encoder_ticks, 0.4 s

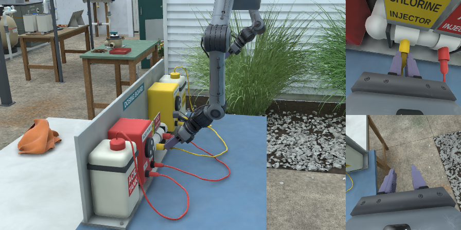R joints -18 83 -94 115 71 -14 -119, 129 -445 277, 71 -3 -70, -4 -100 0, 40. L joints 4 55 -95 69 49 -12 -99, 264 452 86, 74 0 -68, 0 -100 0, 15. Torso joints 786. Base. Camera -111 1948 810, 21 -91 -35, -97 -22 -2
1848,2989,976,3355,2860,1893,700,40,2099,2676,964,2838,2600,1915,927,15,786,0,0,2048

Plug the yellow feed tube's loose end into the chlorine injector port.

1849,2989,976,3355,2859,1893,700,40,2096,2676,963,2838,2603,1916,928,40,786,0,0,2048
